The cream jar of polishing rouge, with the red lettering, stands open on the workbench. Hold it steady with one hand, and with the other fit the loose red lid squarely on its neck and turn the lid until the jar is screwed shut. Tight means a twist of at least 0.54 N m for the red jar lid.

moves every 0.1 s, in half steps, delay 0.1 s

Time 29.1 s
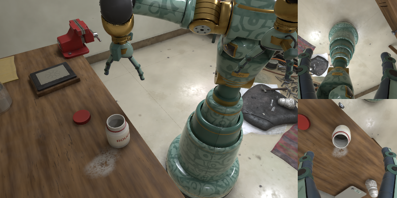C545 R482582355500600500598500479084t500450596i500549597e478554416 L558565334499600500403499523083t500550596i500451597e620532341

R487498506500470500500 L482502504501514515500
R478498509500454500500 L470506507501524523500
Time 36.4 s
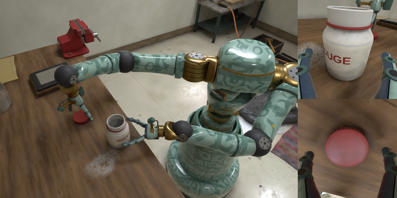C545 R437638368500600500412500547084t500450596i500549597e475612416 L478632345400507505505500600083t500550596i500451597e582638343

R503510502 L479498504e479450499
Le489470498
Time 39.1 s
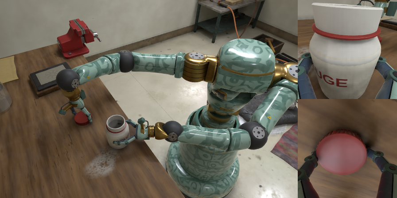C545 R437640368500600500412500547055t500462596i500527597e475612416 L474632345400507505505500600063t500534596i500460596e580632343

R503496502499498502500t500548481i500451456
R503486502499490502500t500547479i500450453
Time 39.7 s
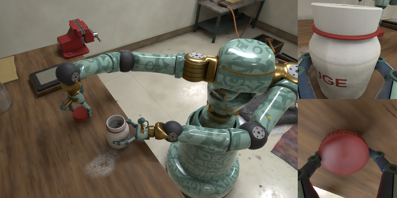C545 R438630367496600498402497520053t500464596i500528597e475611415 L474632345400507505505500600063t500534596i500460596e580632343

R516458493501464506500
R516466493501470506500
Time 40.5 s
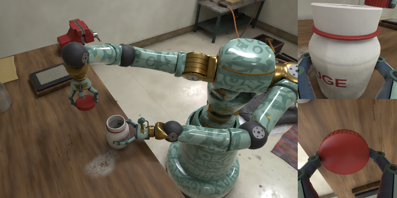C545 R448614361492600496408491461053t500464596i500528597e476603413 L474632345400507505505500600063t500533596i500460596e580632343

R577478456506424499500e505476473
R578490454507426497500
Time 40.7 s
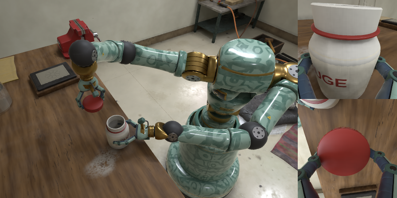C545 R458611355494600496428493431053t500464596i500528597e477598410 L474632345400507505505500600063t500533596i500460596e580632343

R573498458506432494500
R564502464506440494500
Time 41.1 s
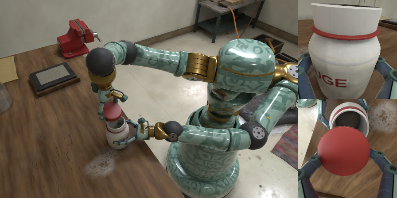C545 R470611347498600499462498407053t500464596i500528597e478596405 L474632345400507505505500600063t500533596i500460596e580632343

R520502491502482497500
R508498498
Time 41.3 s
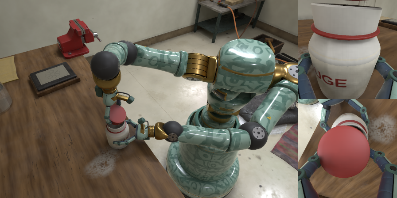C545 R473612345500600499471499404053t500464596i500528597e478595403 L474632345400507505505500600063t500533596i500460596e580632343

hold
hold
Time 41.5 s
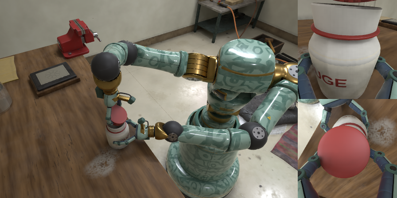C545 R474612345500600500473500404053t500464596i500528597e478595403 L474632345400507505505500600063t500533596i500460596e580632343

hold
hold
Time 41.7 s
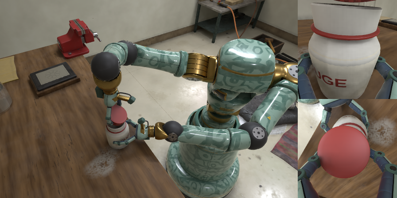C545 R474612345500600500473500404053t500464596i500528597e478594403 L474632345400507505505500600063t500533596i500460596e580632343

hold
R502498501
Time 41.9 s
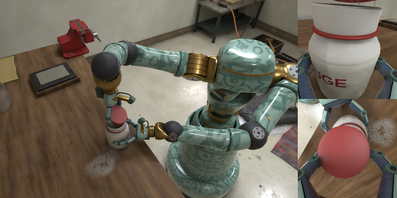C545 R473612345500600500473500404053t500464596i500528597e478594403 L474632345400507505505500600063t500533596i500460596e580632343

hold
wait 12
R501498503495504490500
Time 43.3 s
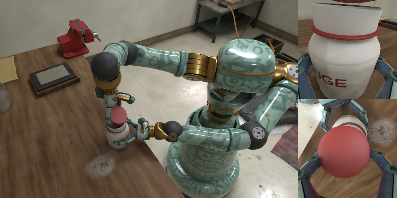C545 R473612345500600500473500404053t500464596i500528597e478594403 L474632345400507505505500600063t500533596i500460596e580632343

R499498502489508477500
R497498501485510467500
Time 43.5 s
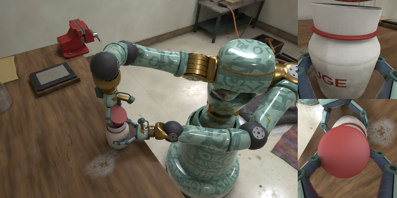C545 R473612345503600498472500404053t500464596i500528597e478595403 L474632345400507505505500600063t500533596i500460596e580632343

R496500500482512461500
R496502500481514458500
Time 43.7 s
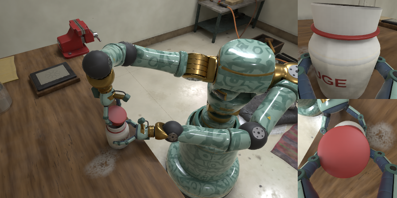C545 R473612345515599493468498405053t500464596i500528597e477597404 L474632345400507505505500600063t500533596i500460596e580632343

R496504500481512458500
R497506501484510464500
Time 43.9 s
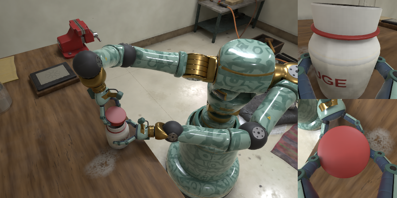C545 R472612344530594485463497407053t500464596i500528597e477599406 L474632345400507505505500600063t500533596i500460596e580632343

R500510500487510471500
R502512501493506484500
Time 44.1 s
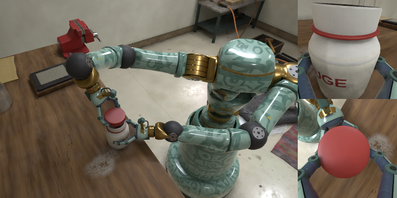C545 R472613344542588477459497409053t500464596i500528597e476601407 L474632345400507505505500600063t500533596i500460596e580632343

R502514501
R503516502500500500500
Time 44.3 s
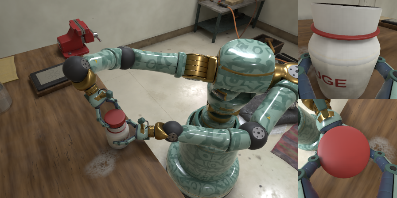C545 R472614344548584473456497410053t500464596i500528597e476603408 L474632345400507505505500600063t500533596i500460596e580632343

R503516502
R502512501
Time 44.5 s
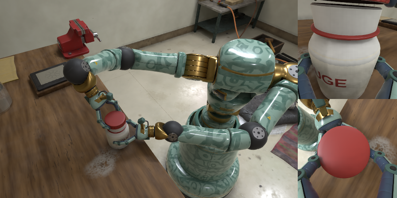C545 R472617344548584473456497410053t500464596i500528597e476604409 L474632345400507505505500600063t500533596i500460596e580632343

R502508501
R503506502
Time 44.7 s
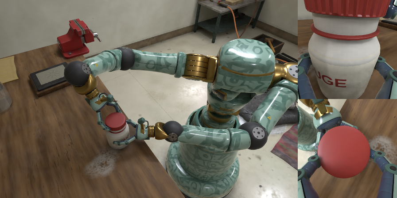C545 R472618344548584473456497410053t500464596i500528597e476605409 L474632345400507505505500600063t500533596i500460596e580632343

hold
R503500502
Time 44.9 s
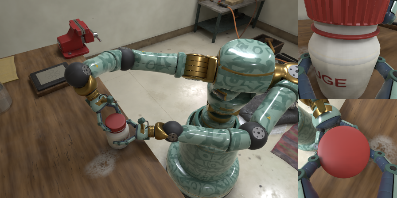C545 R472619344548584473456497410053t500464596i500528597e475605410 L474632345400507505505500600063t500533596i500460596e580632343

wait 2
Rt500527496i500460481
Rt500499500i500490499
Rt500498500i500502500
Rt500496500i500504500
Rt500493500i500513500
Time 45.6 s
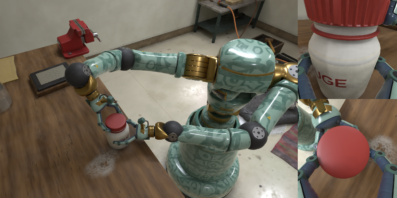C545 R472619344548584473456497410058t500461596i500530597e475605410 L474632345400507505505500600063t500533596i500460596e580632343

Rt500489500i500519499
Rt500495500i500513499
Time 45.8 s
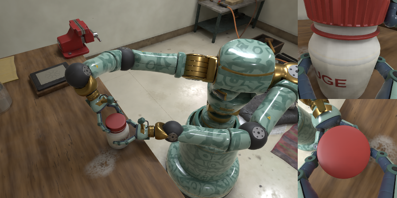C545 R472619344548584474456497410064t500458596i500533597e475605410 L474632345400507505505500600063t500533596i500460596e580632343

Ri500505499
Rt500502500
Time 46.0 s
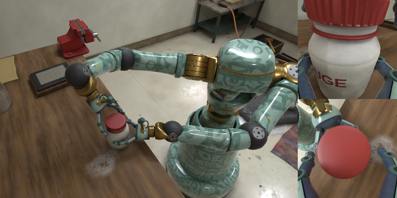C545 R472619344548584474456497410083t500452596i500545597e475605410 L474632345400507505505500600063t500533596i500460596e580632343

hold
R503498502501498506500t500501500
R503496502507498516500
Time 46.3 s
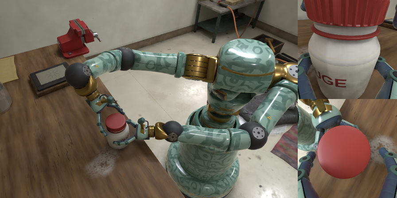C545 R472619344548584474456497410081t500453596i500545596e475605410 L474632345400507505505500600063t500533596i500460596e580632343

R506494501513496529500
R509494501518496539500
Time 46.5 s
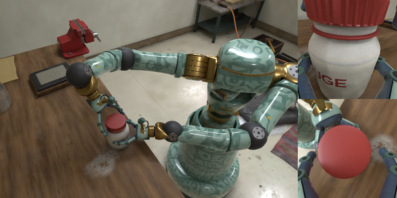C545 R472619344544587476457497410080t500454596i500545596e476605409 L474632345400507505505500600063t500533596i500460596e580632343

R509494501520494543500
R509494501522494544500
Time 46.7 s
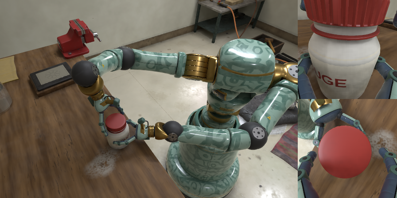C545 R472619344531593483459497409080t500454596i500545596e476603408 L474632345400507505505500600063t500533596i500460596e580632343

R508494502520494540500e507474481
R508496502516496531500
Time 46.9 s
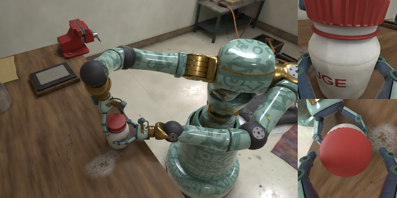C545 R473619344515598491462498408080t500454596i500545596e476601405 L474632345400507505505500600063t500533596i500460596e580632343

R506496501509498520500
R503498502505498508500
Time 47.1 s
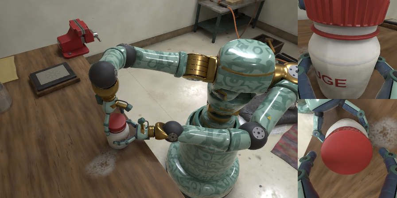C545 R473618344503600498463499407080t500454596i500545596e477598404 L474632345400507505505500600063t500533596i500460596e580632343

hold
hold
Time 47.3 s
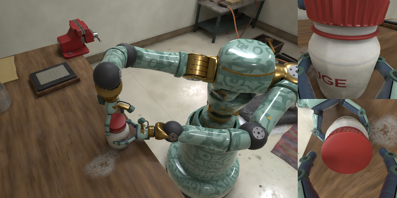C545 R473618344500600500464500407080t500454596i500545596e477598403 L474632345400507505505500600063t500533596i500460596e580632343

hold
Rt500506500i500494500
hold
Ri500494500
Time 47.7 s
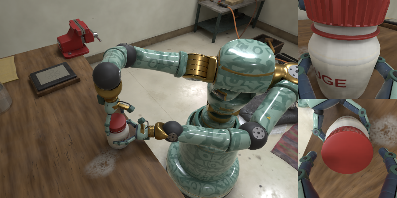C545 R473618344500600500464500407074t500458596i500542597e477598403 L474632345400507505505500600063t500533596i500460596e580632343

Rt500503500i500494500
Ri500494500
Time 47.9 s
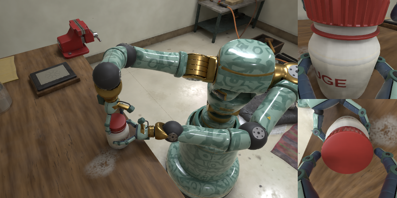C545 R473618344500600500464500407068t500460596i500539596e477598403 L474632345400507505505500600063t500533596i500460596e580632343

Rt500502500i500494500
Rt500503500i500494500
Rt500503500i500498500
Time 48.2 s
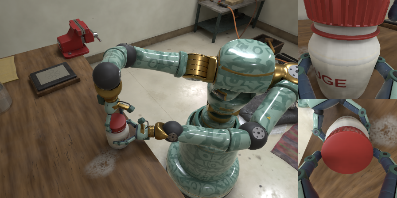C545 R473618344500600500464500407061t500463596i500534596e477598403 L474632345400507505505500600063t500533596i500460596e580632343

Rt500503500i500499500
Rt500503500
Rt500504500
Rt500508501i500485500
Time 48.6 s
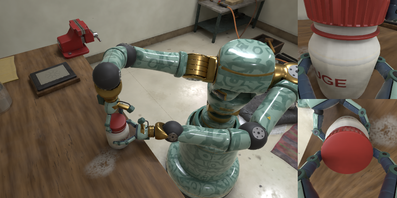C545 R473618344500600500464500407058t500466596i500534596e477598403 L474632345400507505505500600063t500533596i500460596e580632343

Rt500527495i500459487
Rt500541484i500446466
R502500501t500544479i500446459
R502502501t500544478i500447458
R503502502500514500500
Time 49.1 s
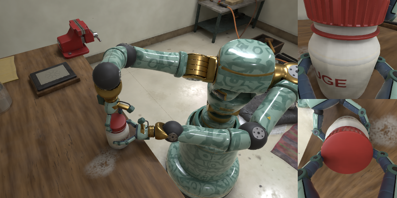C545 R473618344500600500464500407053t500467596i500531597e477598403 L474632345400507505505500600063t500533596i500460596e580632343

R503502502500540500500
R503502502500568500500
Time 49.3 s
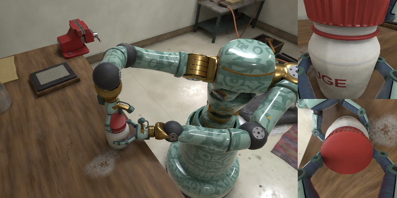C545 R473618344500600500457500410053t500468596i500531596e477598403 L474632345400507505505500600063t500533596i500460596e580632343

R503502502500588500500
R503502502500598500500
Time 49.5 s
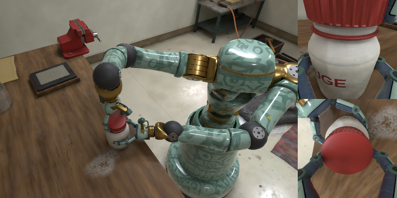C545 R473618344500600500440500420053t500468596i500531596e477598403 L474632345400507505505500600063t500533596i500460596e580632343

R503502502500602500500e502494501
R504502500500604500500
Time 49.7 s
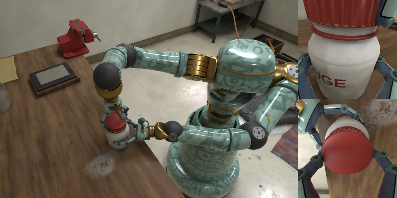C545 R473618344500600500415500447053t500468596i500531596e477598403 L474632345400507505505500600063t500533596i500460596e580632343

R503502499500604500500
R503502499500602500500
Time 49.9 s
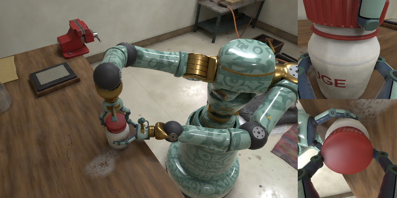C545 R474619344500600500402500482053t500468596i500532596e477597404 L474632345400507505505500600063t500533596i500459596e580632343

R502502501500602500500
R502502501499604502500e501498503
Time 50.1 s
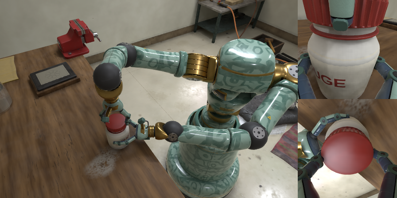C545 R474619344500600500402500520053t500468596i500532596e477597403 L474632345400507505505500600063t500533596i500459596e580632343

R503502499499604502500
R503502499498602499500 L503498502500500500500
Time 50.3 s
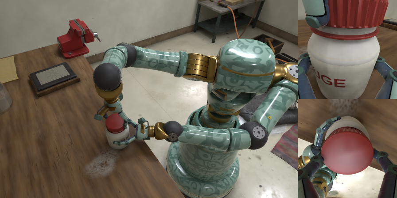C545 R474619344500600500417500555053t500468596i500532596e477597404 L474632345400507505505500600063t500533596i500459596e580632343

R502502501498602499500
R502502501500604500500e502496501
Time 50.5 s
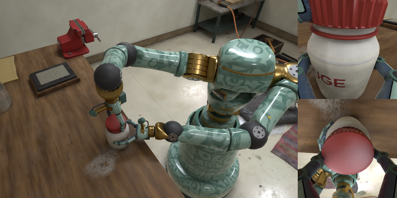C545 R474619344500600500443500582053t500469596i500532596e477597404 L474632345400507505505500600063t500532596i500459596e580632343

R500502500500604500500
R500502500500604500500
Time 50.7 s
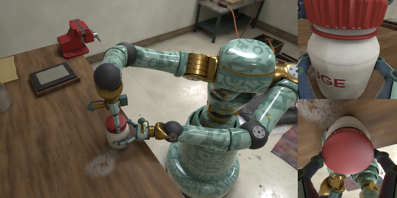C545 R474619344500600500478500598053t500469596i500532596e477597404 L474632345400507505505500600063t500533596i500459596e580632342

R502502501500604500500
R502502501500602500500
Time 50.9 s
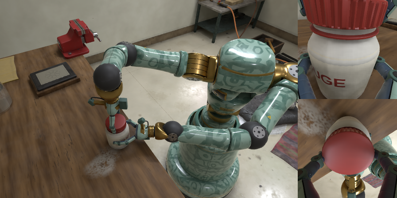C545 R474619344500600500516500599053t500469596i500533596e477596404 L474632345400507505505500600063t500533596i500459596e580632342

R502500501500602500500
R501500503500604500500
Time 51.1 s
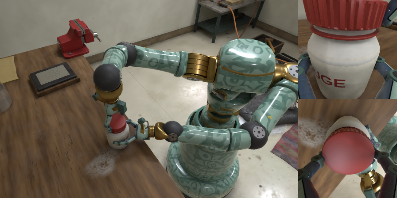C545 R474619344500600500552500586053t500469596i500533596e477596404 L474632345400507505505500600063t500533596i500459596e580632342

R501502503499604502500
R502502501499602502500
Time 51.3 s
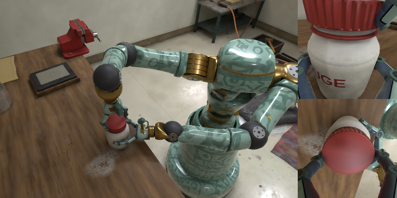C545 R473619344500600500580500560053t500469596i500533596e477597403 L474632345400507505505500600063t500533596i500459596e580632342

R502500501498602499500
R501500503498598499500e502494501
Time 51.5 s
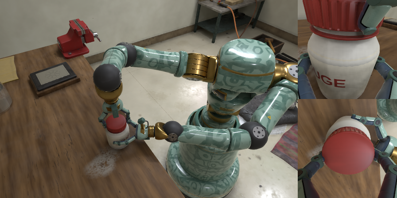C545 R473619344500600500599500517053t500469596i500533596e477597404 L474632345400507505505500600063t500533596i500459596e580632342

R501502503500590500500
R501500503500578500500
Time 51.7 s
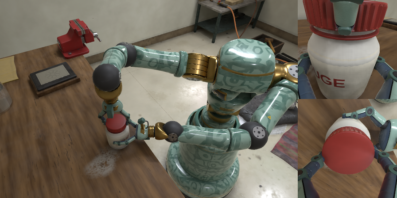C545 R473619344500600499599500490053t500469596i500533596e477596404 L474632345400507505505500600063t500533596i500459596e580632342

R502500501500566500500
R502502501500546500500
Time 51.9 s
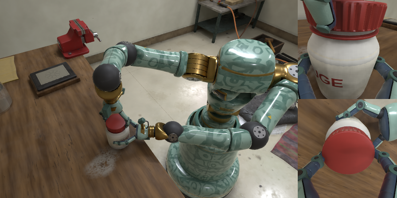C545 R473619344500600500593500463053t500469596i500533596e477596404 L474632345400507506506500600062t500532596i500459596e580631342

R502500501500524500500
Lt500461486i500564458
